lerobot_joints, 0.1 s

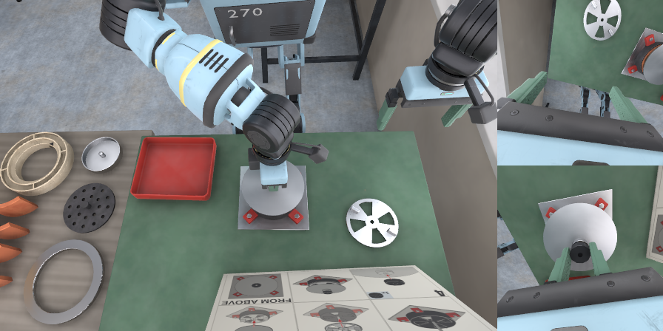R joints 136 0 -119 64 -58 74 143, 577 2 963, 0 0 -100, 100 3 0, 33. L joints 140 47 -98 94 -74 98 -133, 522 271 1076, 0 0 -100, 0 -100 0, 110. Torso joints 407. Base. Camera 850 -5 1569, -45 -7 -89, 1 100 -8
{"right_j1.pos": 136.4, "right_j2.pos": 0.4, "right_j3.pos": -119.4, "right_j4.pos": 64.4, "right_j5.pos": -58.5, "right_j6.pos": 74.3, "right_j7.pos": 143.0, "right_grip.pos": 30, "left_j1.pos": 139.6, "left_j2.pos": 46.6, "left_j3.pos": -97.9, "left_j4.pos": 93.7, "left_j5.pos": -73.7, "left_j6.pos": 97.9, "left_j7.pos": -132.8, "left_grip.pos": 100, "t1.pos": 407.2, "forward.pos": 0.0, "left.pos": 0.0, "turn_left.pos": 0.0}

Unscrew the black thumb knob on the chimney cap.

{"right_j1.pos": 134.6, "right_j2.pos": 1.3, "right_j3.pos": -116.0, "right_j4.pos": 64.4, "right_j5.pos": -61.9, "right_j6.pos": 76.2, "right_j7.pos": 118.9, "right_grip.pos": 0, "left_j1.pos": 139.6, "left_j2.pos": 46.6, "left_j3.pos": -97.9, "left_j4.pos": 93.7, "left_j5.pos": -73.7, "left_j6.pos": 97.9, "left_j7.pos": -132.8, "left_grip.pos": 100, "t1.pos": 407.2, "forward.pos": 0.0, "left.pos": 0.0, "turn_left.pos": 0.0}
